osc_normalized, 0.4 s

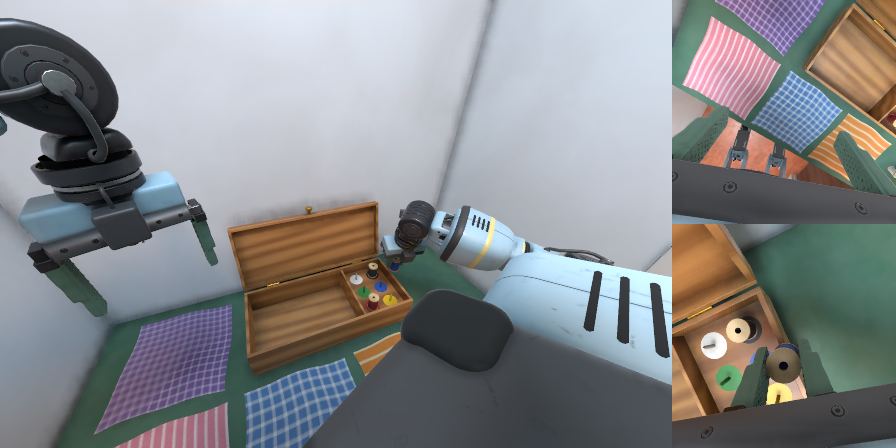R 393 -540 142, 28 -20 -94, -55 -84 1, 29. L 431 -29 406, 0 0 -100, 0 -100 0, 110. Base. Head -42 33. Camera 132 -60 617, 62 -56 -55, -67 -74 0

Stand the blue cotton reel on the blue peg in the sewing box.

[0.061, 0.241, -0.100, -0.001, 0.006, 0.269, 0.55, 0.000, 0.000, 0.000, 0.000, 0.000, 0.000, -1.00, 0.000, 0.000, 0.000, 0.000, 0.000]
